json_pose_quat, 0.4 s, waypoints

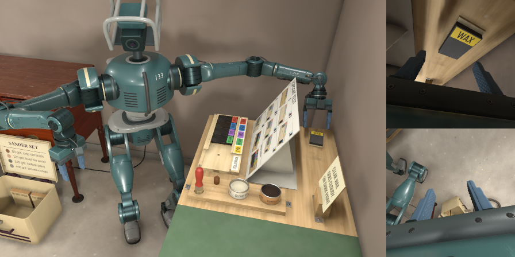R 369 -321 113, -1 -1 -100, 62 -79 0, 60. L 375 705 68, 48 -24 -84, 44 90 0, 89. Base. Camera 1275 -233 845, -77 30 -56, 36 93 1
{"right": {"position": [0.369, -0.321, 0.113], "rotation": [0.003, 0.946, 0.325, -0.004], "gripper": 0.060}, "left": {"position": [0.375, 0.705, 0.068], "rotation": [0.271, 0.216, 0.936, -0.065], "gripper": 0.089}, "base": [0.000, 0.000, 0.000]}

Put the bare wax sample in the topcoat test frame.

{"left": {"position": [0.379, 0.707, 0.058], "rotation": [0.271, 0.218, 0.935, -0.064]}}
